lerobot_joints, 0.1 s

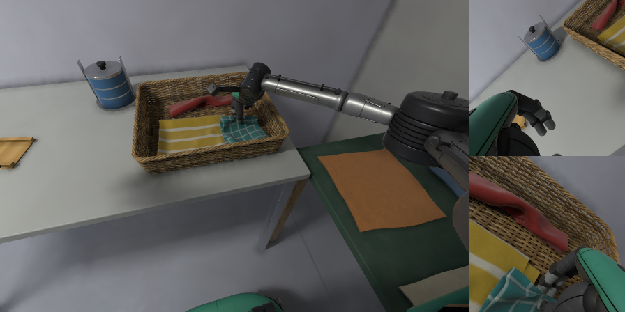R joints 77 38 -82 77 47 -58 55, 651 -187 41, 0 0 -100, 100 -9 0, 1, tips 13 39 123, 23 54 125, 7 56 125, -10 43 56, -22 42 51. L joints 80 98 -68 132 75 -61 34, 420 330 201, 0 1 -100, -100 9 0, 31, tips 15 -24 124, 24 -69 125, 6 -70 125, -10 -40 66, -21 -39 59. Torso joints 263. Base. Head -15 44. Camera 124 -21 492, 62 -19 -76, -26 -97 3
{"right_j1.pos": 77.0, "right_j2.pos": 37.8, "right_j3.pos": -82.4, "right_j4.pos": 77.4, "right_j5.pos": 46.6, "right_j6.pos": -58.2, "right_j7.pos": 54.9, "right_grip.pos": 1, "right_thumb_x.pos": 12.5, "right_thumb_y.pos": 39.2, "right_thumb_z.pos": 123.1, "right_index_x.pos": 23.2, "right_index_y.pos": 53.7, "right_index_z.pos": 124.8, "right_middle_x.pos": 6.6, "right_middle_y.pos": 56.2, "right_middle_z.pos": 125.3, "right_ring_x.pos": -10.1, "right_ring_y.pos": 42.9, "right_ring_z.pos": 55.8, "right_little_x.pos": -22.1, "right_little_y.pos": 41.6, "right_little_z.pos": 50.8, "left_j1.pos": 79.7, "left_j2.pos": 98.0, "left_j3.pos": -67.9, "left_j4.pos": 132.0, "left_j5.pos": 75.4, "left_j6.pos": -61.4, "left_j7.pos": 34.3, "left_grip.pos": 32, "left_thumb_x.pos": 15.1, "left_thumb_y.pos": -23.9, "left_thumb_z.pos": 124.5, "left_index_x.pos": 23.6, "left_index_y.pos": -69.4, "left_index_z.pos": 125.2, "left_middle_x.pos": 6.3, "left_middle_y.pos": -69.7, "left_middle_z.pos": 124.9, "left_ring_x.pos": -10.0, "left_ring_y.pos": -40.4, "left_ring_z.pos": 66.1, "left_little_x.pos": -21.0, "left_little_y.pos": -39.3, "left_little_z.pos": 59.1, "t1.pos": 262.7, "forward.pos": 0.0, "left.pos": 0.0, "turn_left.pos": 0.0, "pan.pos": -15.0, "tilt.pos": 43.9}

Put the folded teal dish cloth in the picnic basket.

{"right_j1.pos": 77.0, "right_j2.pos": 37.6, "right_j3.pos": -82.4, "right_j4.pos": 77.0, "right_j5.pos": 46.3, "right_j6.pos": -57.9, "right_j7.pos": 54.9, "right_grip.pos": 0, "right_thumb_x.pos": 17.4, "right_thumb_y.pos": 57.3, "right_thumb_z.pos": 116.1, "right_index_x.pos": 21.3, "right_index_y.pos": 44.5, "right_index_z.pos": 120.9, "right_middle_x.pos": 5.5, "right_middle_y.pos": 45.3, "right_middle_z.pos": 119.9, "right_ring_x.pos": -10.6, "right_ring_y.pos": 42.4, "right_ring_z.pos": 56.4, "right_little_x.pos": -21.4, "right_little_y.pos": 41.7, "right_little_z.pos": 51.4, "left_j1.pos": 79.7, "left_j2.pos": 98.0, "left_j3.pos": -67.9, "left_j4.pos": 132.0, "left_j5.pos": 75.4, "left_j6.pos": -61.4, "left_j7.pos": 34.3, "left_grip.pos": 32, "left_thumb_x.pos": 15.2, "left_thumb_y.pos": -24.1, "left_thumb_z.pos": 123.9, "left_index_x.pos": 23.9, "left_index_y.pos": -70.0, "left_index_z.pos": 126.0, "left_middle_x.pos": 6.3, "left_middle_y.pos": -69.6, "left_middle_z.pos": 124.8, "left_ring_x.pos": -10.0, "left_ring_y.pos": -40.4, "left_ring_z.pos": 66.2, "left_little_x.pos": -21.4, "left_little_y.pos": -39.6, "left_little_z.pos": 58.7, "t1.pos": 262.7, "forward.pos": 0.0, "left.pos": 0.0, "turn_left.pos": 0.0, "pan.pos": -15.0, "tilt.pos": 43.9}
